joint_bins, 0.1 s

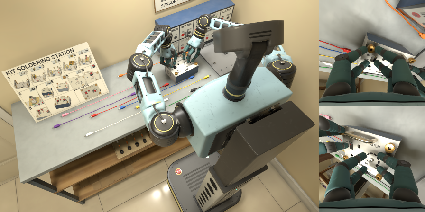R joints 74 39 -78 73 107 -80 103, 530 -140 93, -14 48 -87, 25 -83 -50, 23, tips 19 -19 131, 19 20 131, -19 20 131, -19 -19 131. L joints 94 0 -109 50 -66 74 -16, 548 -32 94, -6 -15 -99, 46 -88 11, 14, tips 19 14 131, 19 -17 131, -19 -14 131, -19 12 131. Torso joints 668. Base. Camera -211 353 963, 51 -20 -84, -43 -90 -5

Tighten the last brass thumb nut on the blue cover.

128 128 128 128 128 128 128 97 128 128 128 128 128 128 128 128 128 128 128 128 128 128 128 129 128 128 130 31 128 128 128 128 128 128 128 129 128 128 127 128 128 128 128 128
